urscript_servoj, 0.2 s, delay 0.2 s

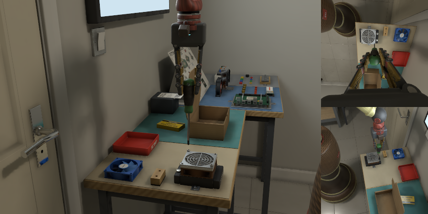R joints 6 5 28 95 0 51 61, 561 -52 270, 1 0 -100, 92 39 1, 31. Torso joints 253. Camera 104 754 506, 54 -78 -30, -83 -56 -3
servoj([0.1002, 0.0805, 0.4933, 1.6580, 0.0024, 0.8971, 1.0647])
rq_move(196)
set_torso([0.253])

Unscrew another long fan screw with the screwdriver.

servoj([0.0988, 0.0774, 0.4901, 1.6567, 0.0006, 0.9057, 1.9756])
rq_move(218)
